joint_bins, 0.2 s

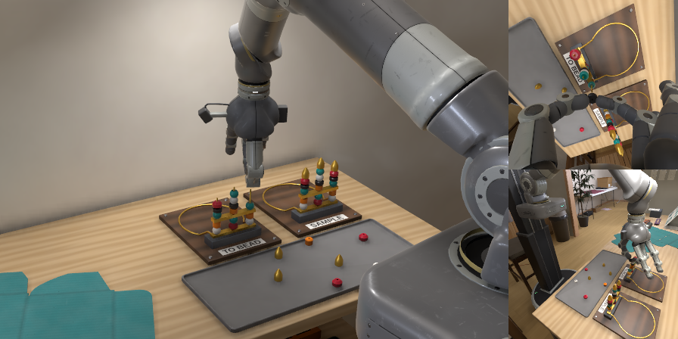R joints -7 58 -34 77 19 62 -17, 713 -160 138, 4 -3 -100, 83 -56 5, 10, tips 0 -19 158, 30 115 164, 0 15 160, -30 118 163. Torso joints 846. Camera -307 724 782, 68 -60 -42, -65 -76 3

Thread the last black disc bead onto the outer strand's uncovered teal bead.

128 129 128 128 129 127 128 11 128 128 127 128 128 128 128 128 128 128 128 129 128
